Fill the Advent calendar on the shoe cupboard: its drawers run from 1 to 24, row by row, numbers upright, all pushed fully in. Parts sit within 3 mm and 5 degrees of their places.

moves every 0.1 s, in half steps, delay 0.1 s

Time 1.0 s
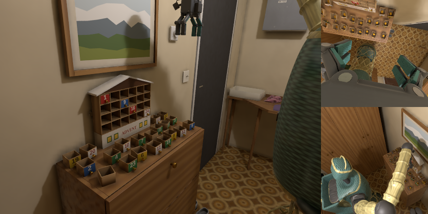C518 R526488487499600500569501572112e645419499

hold
B500500505
B500500517
B500500532
R495502496 B500500547
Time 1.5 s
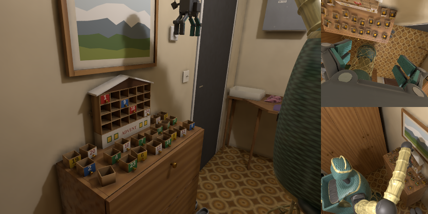C518 R523488484499600500567501575112e643419499

B500500559
R495500496 B500500567
B500500570
B500500568
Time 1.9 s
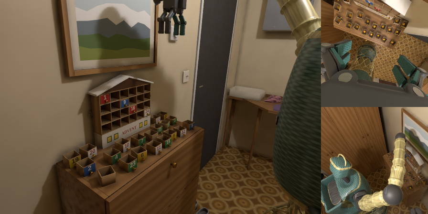C518 R503488462499600499552501585112e621419499

B500500563
R503498499 B500500554
B500500541
B500500525
